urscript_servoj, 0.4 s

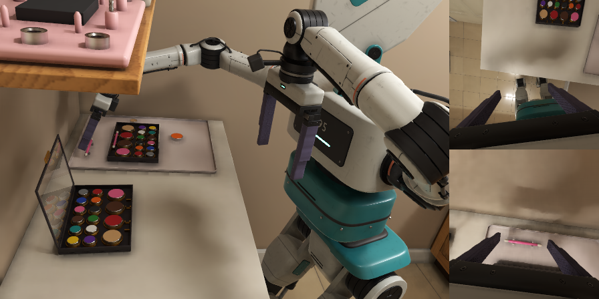R joints 103 60 -115 64 -86 60 21, 611 -541 56, 37 -11 -92, -29 -96 0, 128. L joints 126 25 -79 109 -50 101 -89, 291 64 293, 0 0 -100, 0 -100 0, 128. Torso joints 302. Base. Camera 713 643 683, -40 -78 -49, -91 40 11
servoj([1.7998, 1.0489, -2.0022, 1.1157, -1.5059, 1.0403, 0.3700]) # right
rq_move(1) # right
servoj([2.2004, 0.4415, -1.3867, 1.9043, -0.8704, 1.7709, -1.5497]) # left
rq_move(0) # left
set_torso([0.302])
set_base([0.000, 0.000, 0.0000])

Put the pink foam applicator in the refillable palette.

servoj([1.7461, 1.0416, -2.0036, 1.1082, -1.5090, 0.9868, 0.3789]) # right
set_base([0.000, 0.000, -0.0001])
